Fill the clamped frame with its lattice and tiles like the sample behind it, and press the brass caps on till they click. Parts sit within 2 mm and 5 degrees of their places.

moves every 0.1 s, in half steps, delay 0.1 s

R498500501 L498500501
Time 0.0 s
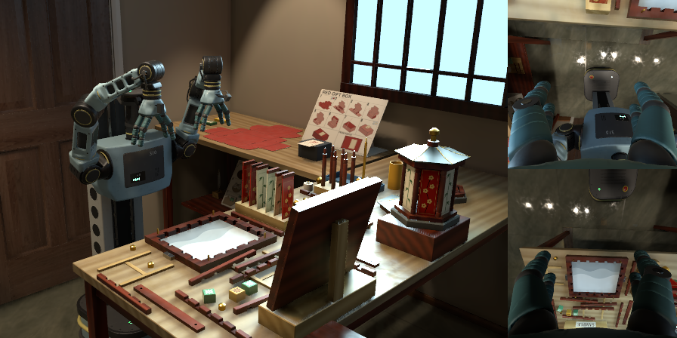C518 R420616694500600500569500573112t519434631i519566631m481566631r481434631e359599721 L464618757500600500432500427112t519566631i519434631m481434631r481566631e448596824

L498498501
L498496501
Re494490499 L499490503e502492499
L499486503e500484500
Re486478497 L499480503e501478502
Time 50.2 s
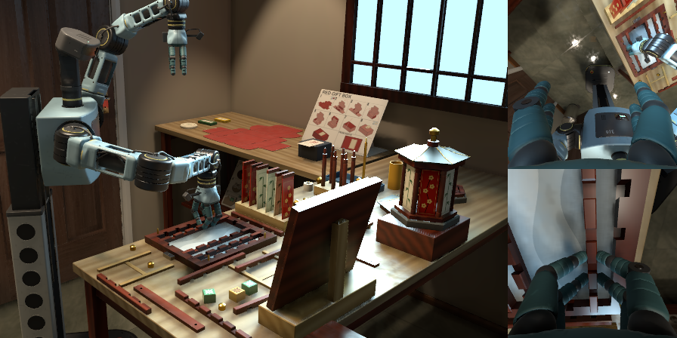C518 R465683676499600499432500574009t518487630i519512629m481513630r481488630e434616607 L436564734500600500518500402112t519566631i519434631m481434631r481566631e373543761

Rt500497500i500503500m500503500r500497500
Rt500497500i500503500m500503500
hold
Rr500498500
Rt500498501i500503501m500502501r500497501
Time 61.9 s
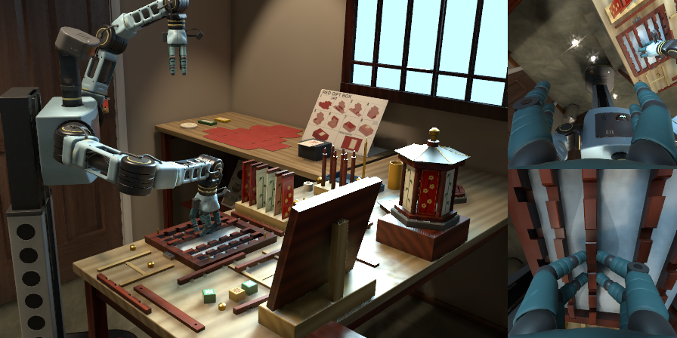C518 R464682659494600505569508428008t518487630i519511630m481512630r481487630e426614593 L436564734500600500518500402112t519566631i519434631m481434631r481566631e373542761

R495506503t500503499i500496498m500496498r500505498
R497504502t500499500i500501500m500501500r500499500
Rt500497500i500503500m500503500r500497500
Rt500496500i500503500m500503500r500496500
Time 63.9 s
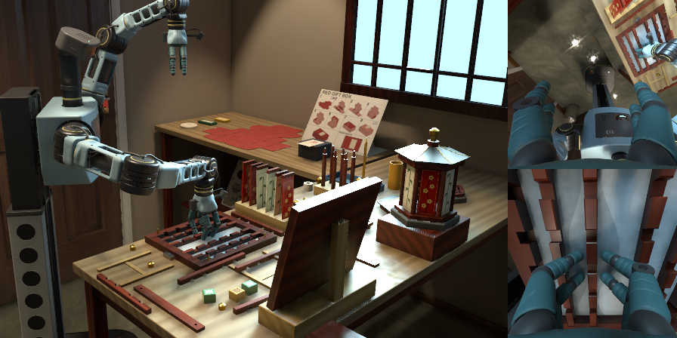C518 R464684659500600500569500428023t518480631i519520631m481520631r481480631e427615594 L436564734500600500518500402112t519566631i519434631m481434631r481566631e373542761

R497462499499498498500
R493444493499492498500
R478434467500480500500
R456436433500466500500
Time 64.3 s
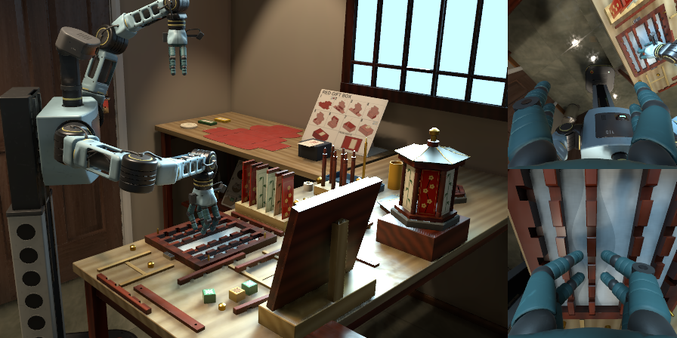C518 R463678659500600499571499429023t518480631i519520631m481520631r481480631e427613593 L436564734500600500518500402112t519566631i519434631m481434631r481566631e373542761

R437452400500450500500
R420472378500436500500
R411488364498426501500
R407496358498418501500
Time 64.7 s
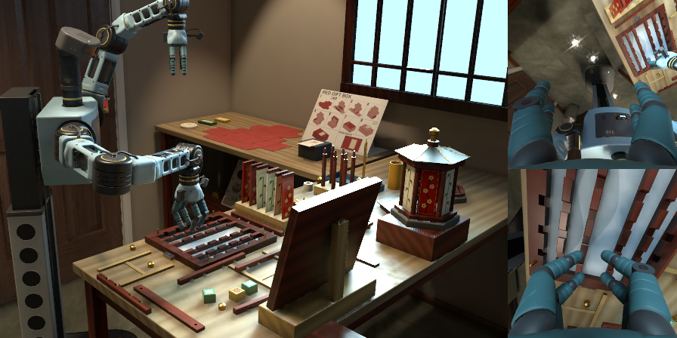C518 R453670641501600500589499454023t518480631i519520631m481520631r481480631e414609579 L436564734500600500518500402112t519566631i519434631m481434631r481566631e373542761

R406498356498414501500
R406500356498410501500e317490450
R406498356497410502500e311494473
R406498356497412502500e313496498
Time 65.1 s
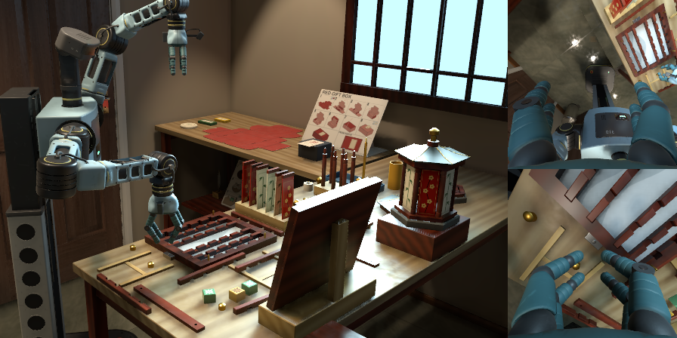C518 R437670616501600501600499504023t518480631i519520631m481520631r481480631e384607566 L436564734500600500518500402112t519566631i519434631m481434631r481566631e373543761

R405500359498416504500e324492520
R407500362498424501500e340492537
R415502374498434501500
R428506390498448501500
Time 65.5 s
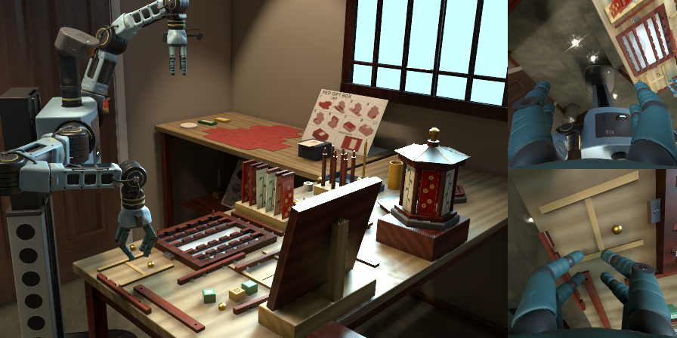C518 R422670592501600501586499550023t518480631i519520631m481520631r481480631e352606568 L436564734500600500518500402112t519566631i519434631m481434631r481566631e373543761

R445516416497462502500
R461522444497476502500
R479522471498486501500
R490516488
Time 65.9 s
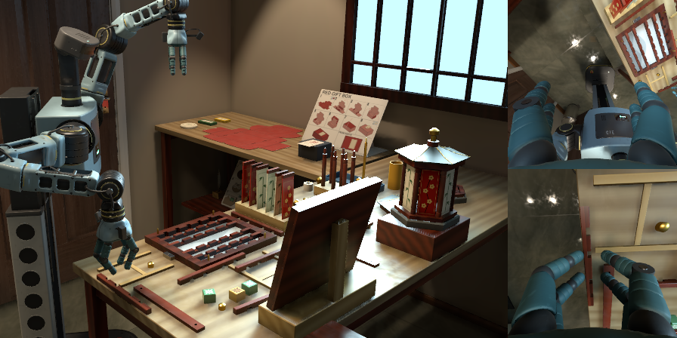C518 R413673578500600501573499568023t518480631i519520631m481520631r481480631e338604574 L436564734500600500518500402112t519566631i519434631m481434631r481566631e373542761

R496508498
hold
hold
R497512502
R496526501498500501500
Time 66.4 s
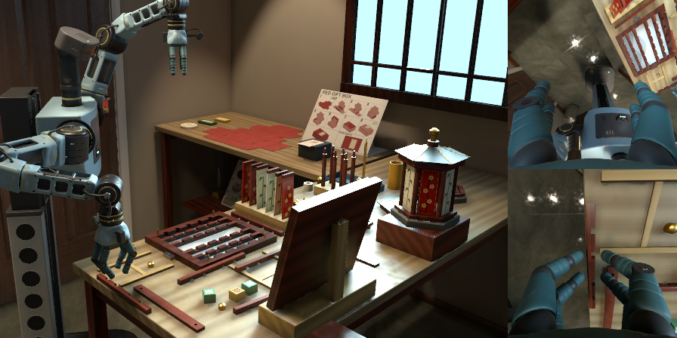C518 R412674577500600500572500569023t518480631i519520631m481520631r481480631e337604574 L436564734500600500518500402112t519566631i519434631m481434631r481566631e373542761

R494544502e507508496
R493552500
R496548501
R497534502t500501500i500499500m500499500r500501500
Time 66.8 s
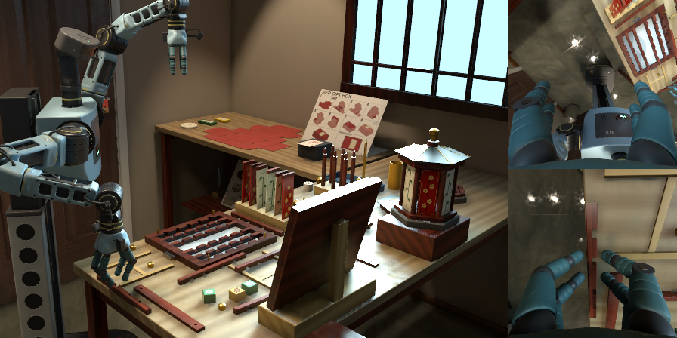C518 R411682577499600500572501569023t518480631i519520631m481520631r481480631e339605573 L436564734500600500518500402112t519566631i519434631m481434631r481566631e373543761

R498518501t500505499i500493498m500493498r500507498
R498508501t500503500i500497500m500497500r500503500
Rt500506498i500491497m500491497r500508497
Rt500499500i500501500m500501500r500499500
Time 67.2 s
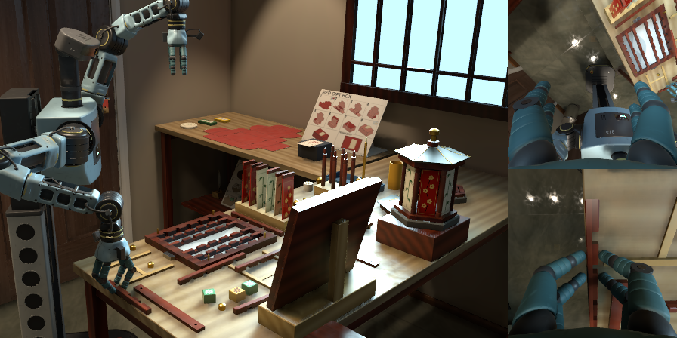C518 R411686577499600500572501569016t518484631i519516630m481516630r481484630e340605573 L436564734500600500518500402112t519566631i519434631m481434631r481566631e373543761

Rt500499501i500502501m500501501r500499501
Rt500504499i500494499m500494499r500506499
Rt500511496i500484494m500484494r500515494
Rt500515493i500477489m500477489r500522490
Ri500479490
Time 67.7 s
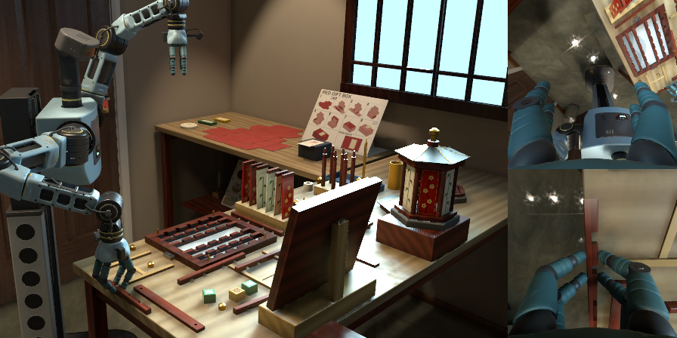C518 R411686577499600500572501569012t518486630i519513630m481514630r481486630e340605573 L436564734500600500518500402112t519566631i519434631m481434631r481566631e373543761

Rm500480490
hold
Rt500512495
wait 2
R498492501
R499482503
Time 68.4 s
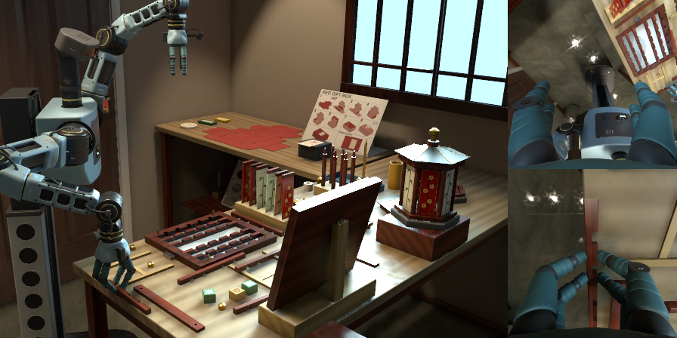C518 R411686577499600500572501569010t518487630i519513630m481513630r481487630e340605573 L436564734500600500518500402112t519566631i519434631m481434631r481566631e373543761

R498462504498500501500
R502444511
R516432535495500503500e513502494
R533430565494500506500
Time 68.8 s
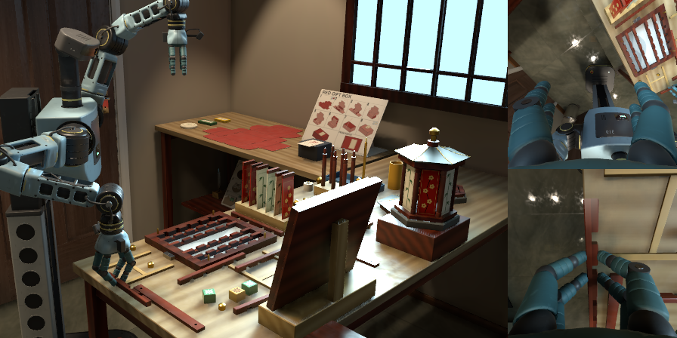C518 R412679578499600499572501569010t518487630i519513630m481513630r481487630e339604573 L436564734500600500518500402112t519566631i519434631m481434631r481566631e373543761

R553444599490500511500
R567462624489500512500
R575482640487500513500
R578492648487500513500
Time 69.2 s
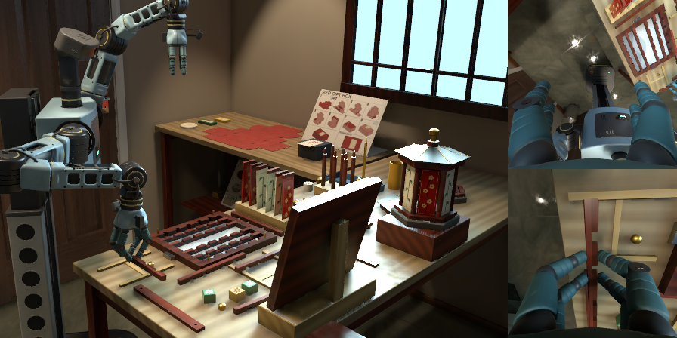C518 R421670594493599493572510569010t518487630i519513630m481513630r481487630e352604568 L436564734500600500518500402112t519566631i519434631m481434631r481566631e373543761

R577498650485500514500
R577500650485500514500
R576500649487500513500e711520574
R573504644488500510500e685514596
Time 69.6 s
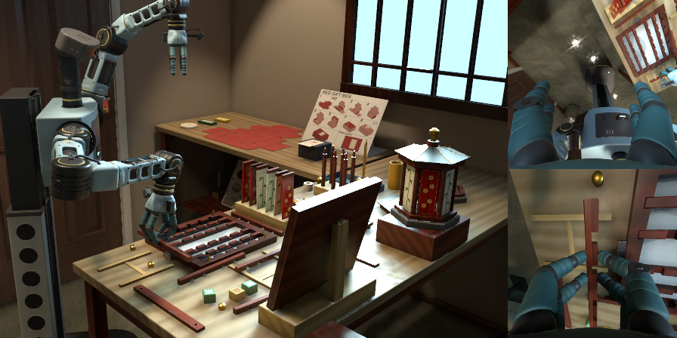C518 R435670619484597484571523567010t518487630i519513630m481513630r481487630e391608568 L436564734500600500518500402112t519566631i519434631m481434631r481566631e373543761

R564514628489500509500e651508602
R554526608493500507500e612512594
R537536571495500503500e570518571
R521540539498500501500
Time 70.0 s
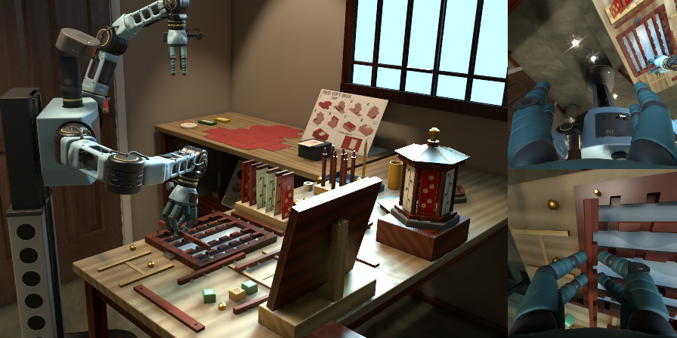C518 R446673641477595477569532565010t518487630i519513630m481513630r481487630e420611585 L436564734500600500518500402112t519566631i519434631m481434631r481566631e373543761

R507534514
R501522504
R498510501
hold
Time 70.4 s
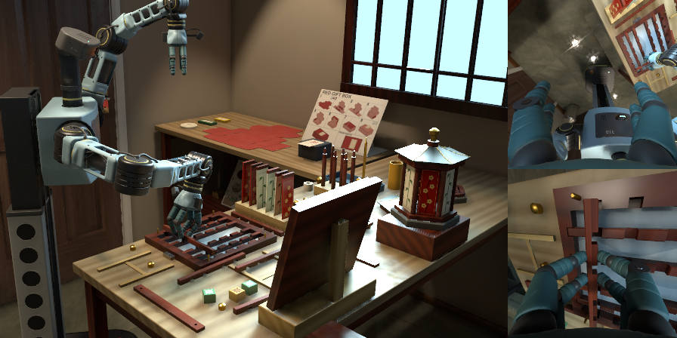C518 R448678644477594477569533565010t518487630i519513630m481513630r481487630e424613590 L436564734500600500518500402112t519566631i519434631m481434631r481566631e373543761

hold
hold
hold
R498508501486500507500
R498516504473500513500
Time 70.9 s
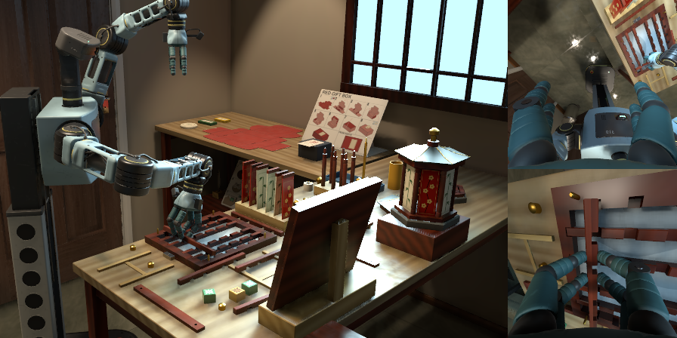C518 R448678644477595477569533565010t518487630i519513630m481513630r481487630e425614591 L436564734500600500518500402112t519566631i519434631m481434631r481566631e373543761

R498516504474500512500
R498510504
R493506504497500502500
R492504505501502502500
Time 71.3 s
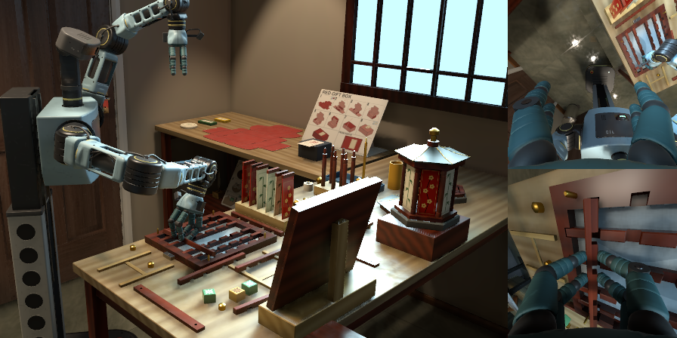C518 R448681644471589466566545560010t518487630i519513630m481513630r481487630e429615597 L437564735500600500518500402112t519566631i519434631m481434631r481566631e373543761

R492506505504502502500i500479489m500479489
R495506503505500504500
R496506505505500504500
R496506505
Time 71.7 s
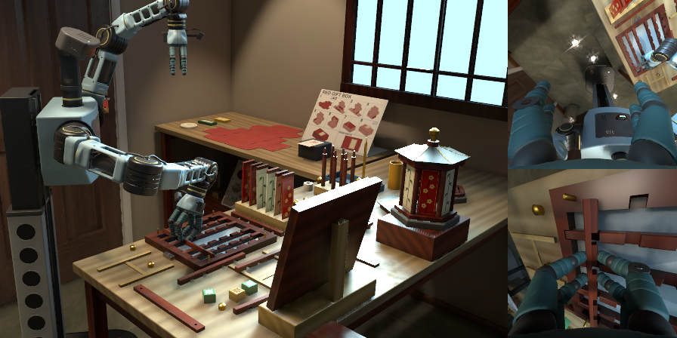C518 R447681644469589467566545560010t518486630i519513630m481513630r481487630e429616597 L436564734500600500518500402112t519566631i519434631m481434631r481566631e373543761

R499506506503498498500
R500506507507498493500
R498506504517498482500
R496506501526498474500t500512496i500481491m500480490
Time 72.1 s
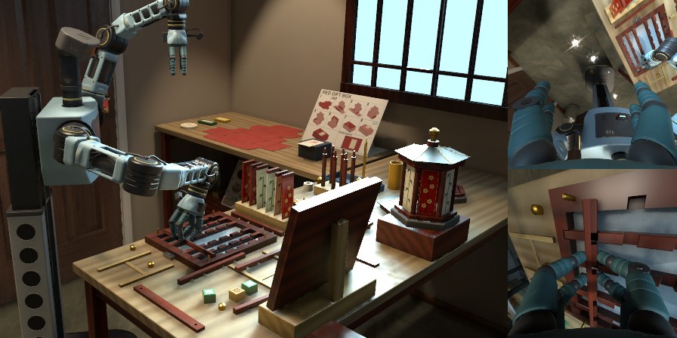C518 R448682645470590469566544562010t518486630i519512630m481513630r481486630e429616596 L436564734500600500518500402112t519566631i519434631m481434631r481566631e373543761

R493510497530500469500
R492512495531500468500
R492516495522500476500
R492520495515500486500t500511496i500485493m500485493r500516493
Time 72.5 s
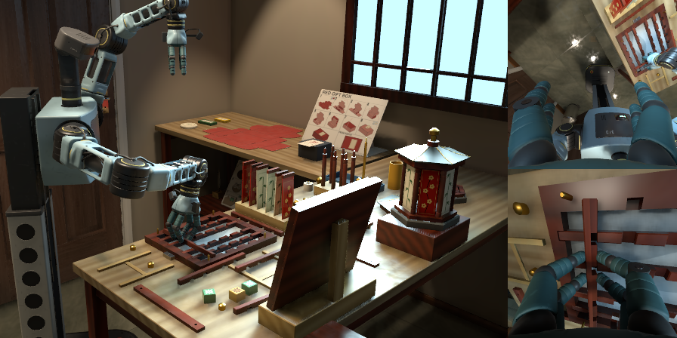C518 R448682644485597483571522567010t518485630i519512629m481512630r481486630e421615587 L436564734500600500518500402112t519566631i519434631m481434631r481566631e373543761

R494522499t500504499i500495498m500495498r500505498
R496522498t500499500i500501500m500501500r500499500
Rt500497500i500503500m500503500r500497500
hold
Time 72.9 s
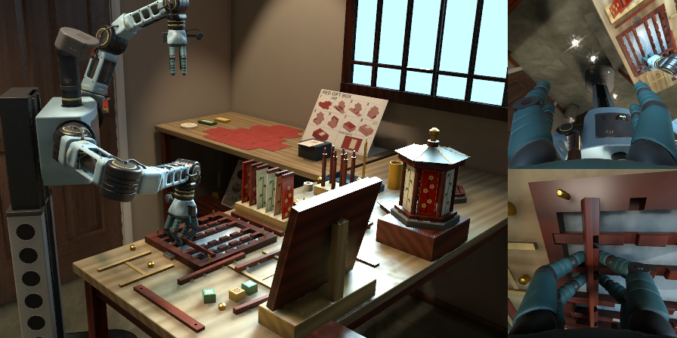C518 R447685644491599489572514568009t518486630i519511629m481512629r481486629e418615584 L436564734500600500518500402112t519566631i519434631m481434631r481566631e373543761

Rt500498500
hold
Ri500504501m500503501
Ri500504501m500504501
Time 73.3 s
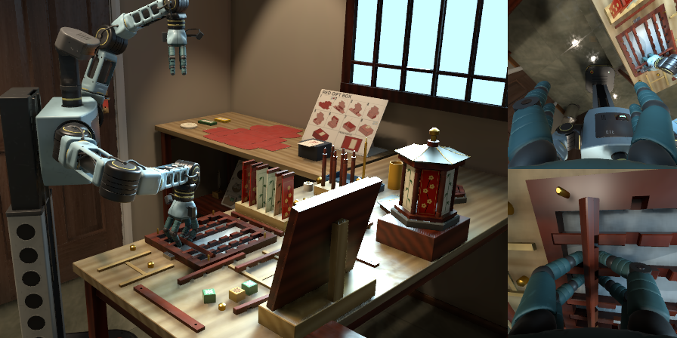C518 R447685644491599489572514568014t518483630i519512629m481513629r481483630e417615583 L436564734500600500518500402112t519566631i519434631m481434631r481566631e373543761

Ri500505502
Ri500505502
Ri500505502m500504501
Rt500498500i500508502m500506502r500498500
R499498503m500507502
R498494501502500499500i500509502
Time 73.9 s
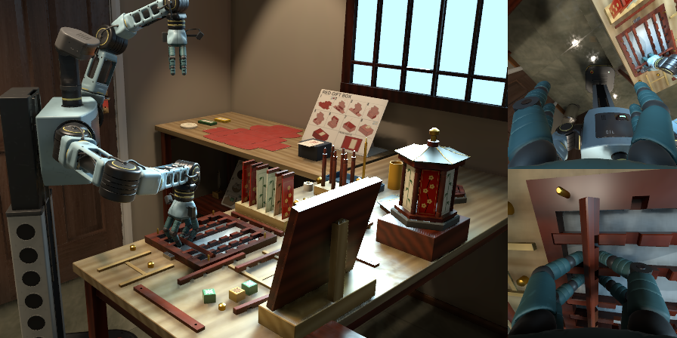C518 R447685644491599489572514568015t518482630i519514629m481515629r481482630e417615583 L436564734500600500518500402112t519566631i519434631m481434631r481566631e373543761

R497492499509500492500i500508502m500506501
R496492498518500481500
R492492495529498471500t500499500i500501500m500501500
R491492494535498465500t500498501i500501500r500498501
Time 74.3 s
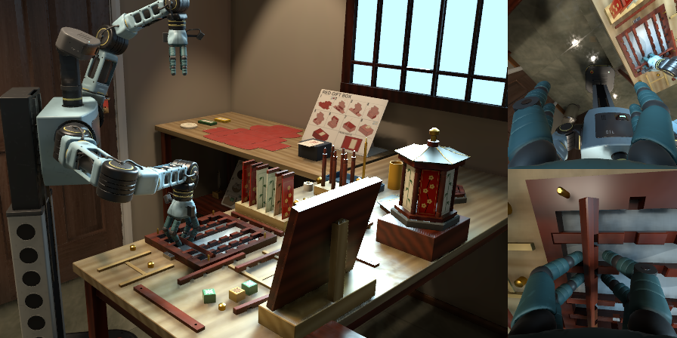C518 R447684644498600496572504569025t518481630i519522631m481521631r481481630e411614578 L437564734500600500518500402112t519566631i519434631m481434631r481566631e373543761

R491492494538498463500t500502500i500494499m500495499r500504500
R492492495540500462500t500499501i500500501m500501500r500498501
R492492495536500464500t500503500i500494499m500494499r500505499
R493494497531500470500t500499501i500501501m500501501r500498501
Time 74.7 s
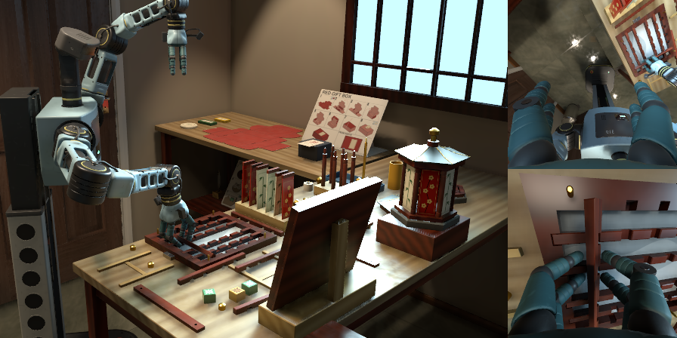C518 R446683643517597516570477568023t518481631i519520631m481519630r481481630e399612571 L436564734500600500518500402112t519566631i519434631m481434631r481566631e373543761

R494494499518498481500i500501500
hold
hold
Rt501498500
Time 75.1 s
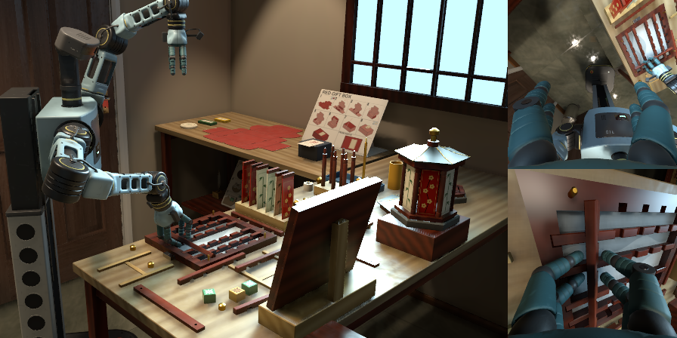C518 R446682643530591529565459564024t518480631i519520631m481520631r481480631e388609567 L436564734500600500518500402112t519566631i519434631m481434631r481566631e373543761

hold
Rr500499500
hold
Rt499500500i500499500m500499500r500501500
Rt500506498i500491497m500490497r500510497
Rt500512496i500482493m500481493r500519493
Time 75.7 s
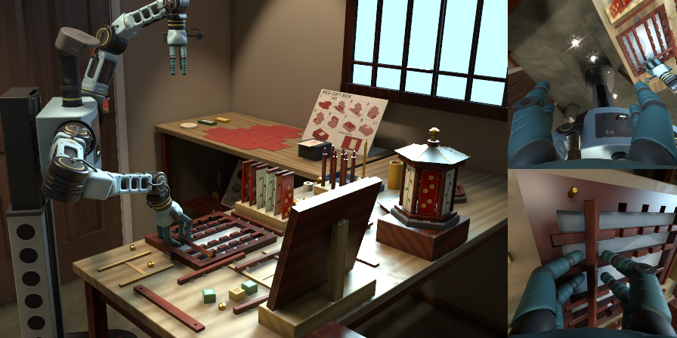C518 R446682643530591529565459564024t519480631i519521631m481520631r481480631e388609567 L436564734500600500518500402112t519566631i519434631m481434631r481566631e373543761

Rt500516494i500477490m500477490r500523490
Rt500508497i500487495m500486494r500514494
Rt500510496i500483493m500482491r500519491
hold
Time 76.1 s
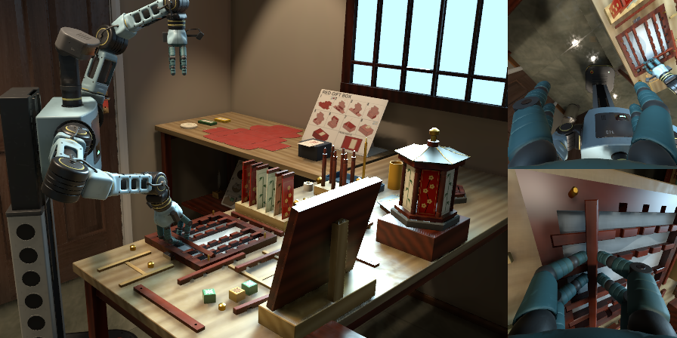C518 R446682643530591529565459563009t519487629i519513629m481513629r481487629e388609567 L436564734500600500518500402112t519566631i519434631m481434631r481566631e373543761

Ri500483492
hold
hold
R498498501493500507500
R496498501485500517500
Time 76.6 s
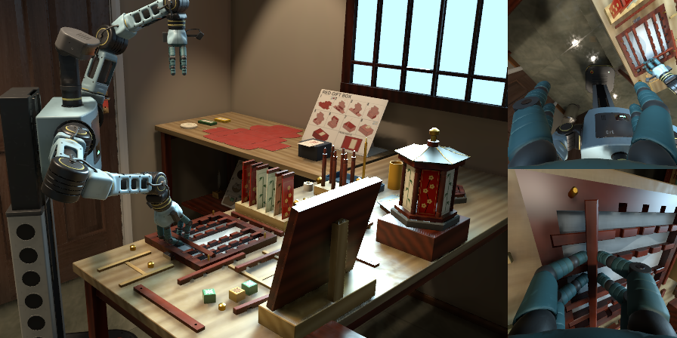C518 R446682643530591529565459563009t519488629i519512629m481513629r481488629e388609567 L436564734500600500518500402112t519566631i519434631m481434631r481566631e373543761

R496496501478500524500
R497498502474500526500
R497498502473500528500
R501500504470500531500
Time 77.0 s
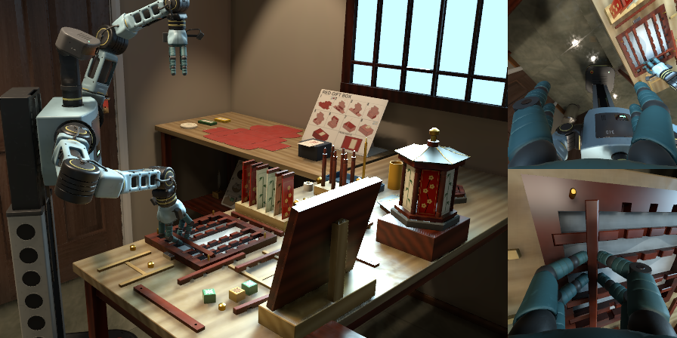C518 R446682643519596519569474567009t519488629i519513629m481513629r481488629e396611570 L437564735500600500518500402112t519566631i519434631m481434631r481566631e373543761

R502504506469500532500e587512548
R504506507469498532500t500508497i500481491m500480491r500517492
R504508507477498523500
R503510505487500513500t500506497i500486493m500485493r500513494
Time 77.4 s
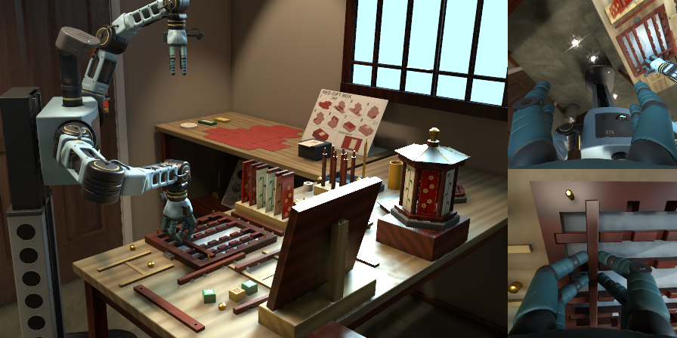C518 R447682644500600501572499569009t519488629i519513629m481513629r481489629e410613577 L436564734500600500518500402112t519566631i519434631m481434631r481566631e373542761

R499508503t500502499i500495498m500495498r500505498
R498506501498500501500t500499500i500501500m500501500r500499500
Rt500498500i500503500m500503500r500498500
Rt500498500i500503500
